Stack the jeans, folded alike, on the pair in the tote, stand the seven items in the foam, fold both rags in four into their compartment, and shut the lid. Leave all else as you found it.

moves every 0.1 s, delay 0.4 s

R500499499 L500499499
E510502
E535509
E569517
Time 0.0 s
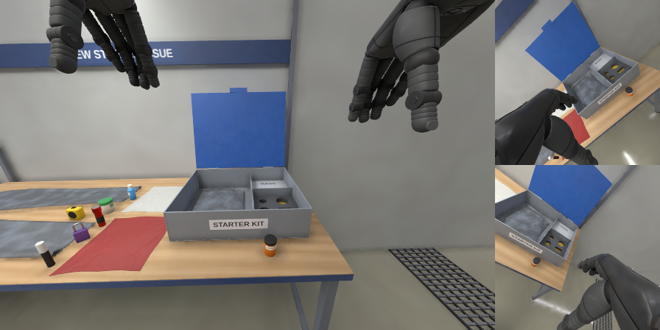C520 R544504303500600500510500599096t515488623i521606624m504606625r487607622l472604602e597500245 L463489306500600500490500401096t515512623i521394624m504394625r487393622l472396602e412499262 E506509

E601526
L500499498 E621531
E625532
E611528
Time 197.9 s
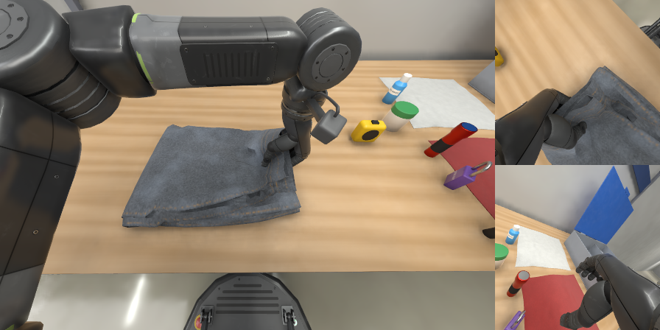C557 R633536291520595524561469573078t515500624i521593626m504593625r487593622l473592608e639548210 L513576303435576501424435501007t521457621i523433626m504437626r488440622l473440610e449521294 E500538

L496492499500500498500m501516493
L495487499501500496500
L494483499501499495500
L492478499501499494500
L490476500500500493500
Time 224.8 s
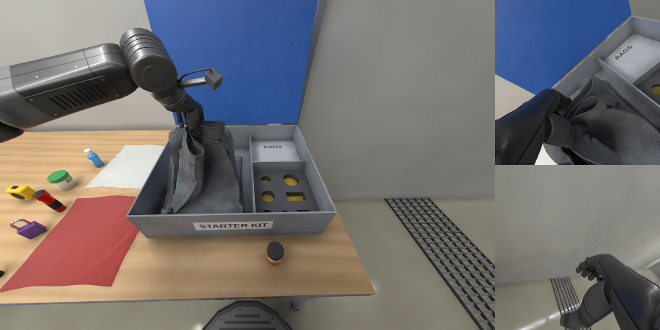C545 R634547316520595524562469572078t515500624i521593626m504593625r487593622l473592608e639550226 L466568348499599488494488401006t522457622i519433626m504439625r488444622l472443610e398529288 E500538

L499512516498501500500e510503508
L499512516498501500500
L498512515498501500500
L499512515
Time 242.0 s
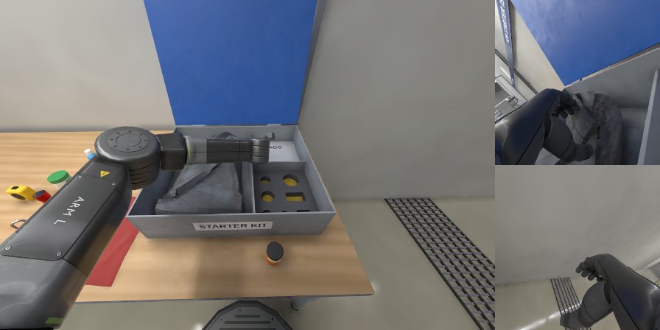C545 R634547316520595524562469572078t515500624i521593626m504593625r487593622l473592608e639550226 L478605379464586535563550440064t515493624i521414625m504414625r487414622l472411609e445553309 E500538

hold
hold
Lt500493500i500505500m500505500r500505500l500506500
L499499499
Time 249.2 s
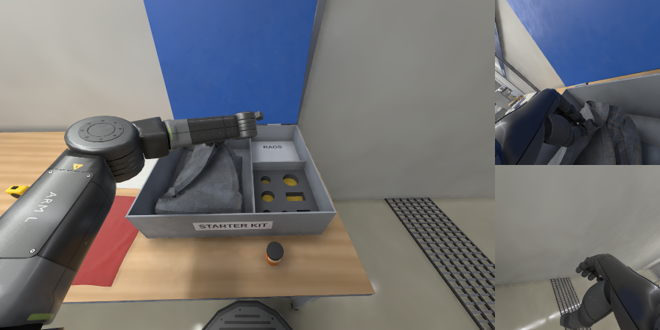C545 R634547316520595524562469572078t515500624i521593626m504593625r487593622l473592608e639550226 L470596383473593524570536438000t514464625i522449626m503451626r487453621l473451609e438547308 E500538

L484493505496498495500
L484494505495498495500
L483495505495498494500
L483495504496498494500
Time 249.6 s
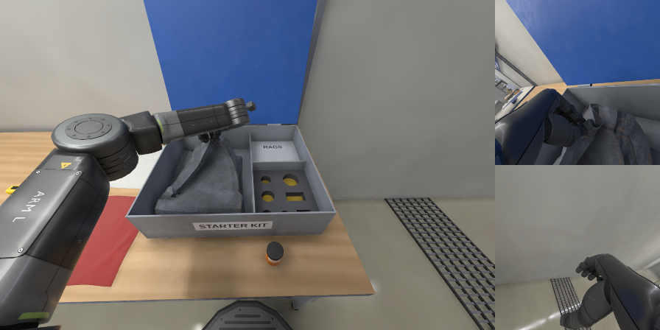C545 R634547316520595524562469572078t515500624i521593626m504593625r487593622l473592608e639550226 L466593385479596518573528438000t514464625i522449626m503451626r487453621l473451609e435545308 E500538

L483496504496497494500e496496499
L484498504496497494500
L484499504496497494500
L485502504496497494500
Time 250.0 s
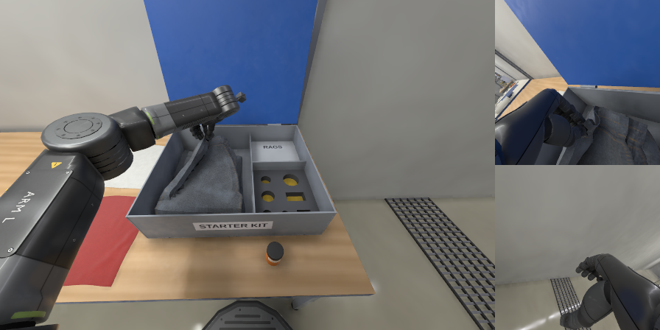C545 R634547316520595524562469572078t515500624i521593626m504593625r487593622l473592608e639550226 L460591388486598511577518439000t514464625i522449626m503451626r487453621l473451609e433545307 E500538

L485504504496497494500
L485506504496497494500
L484506504496497494500
L485508503496497494500
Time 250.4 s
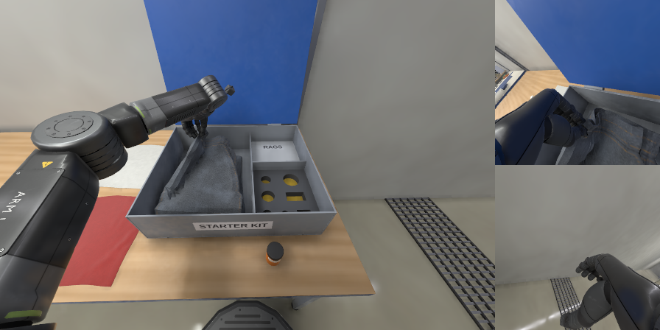C545 R634547316520595524562469572078t515500624i521593626m504593625r487593622l473592608e639550226 L454590389494600505580507441000t514464625i522449626m503451626r487453621l473451609e431544307 E500538

L486509503496496494500
L487510503496496494500i495530483
L488509503497497495500
L489509503497498495500
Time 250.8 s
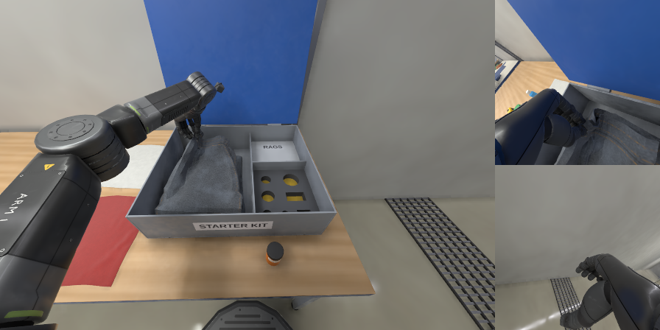C545 R634547316520595524562469572078t515500624i521593626m504593625r487593622l473592608e639550226 L448593391503600498583497444000t514464625i522449626m503451626r487453621l473451609e431546307 E500538

L490510502498498496500
L491510501498498496500m503516491
L492509500499498497500
L494506500499498498500
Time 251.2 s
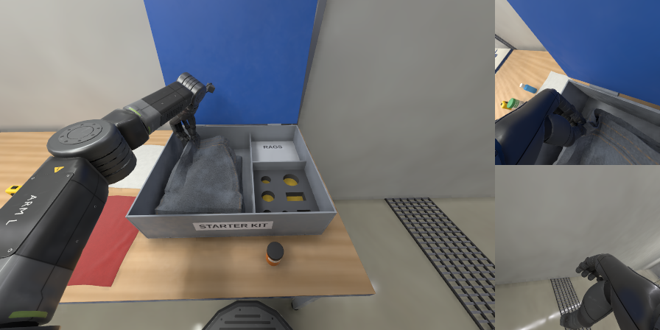C545 R634547316520595524562469572078t515500624i521593626m504593625r487593622l473592608e639550226 L444597393511599493585487449000t514463625i522450626m503451626r487453621l473451609e433549308 E500538

L496504500499499499500
hold
hold
hold
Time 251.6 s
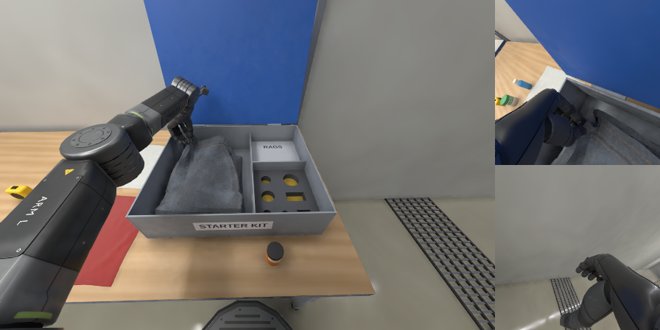C545 R634547316520595524562469572078t515500624i521593626m504593625r487593622l473592608e639549226 L440601394517598491585481452000t515463625i522449626m503451626r487453621l473451609e435551308 E500538

hold
hold
Lt508449468
L499499499501500501500t505462480i497519490m502507494r500495501l499495501
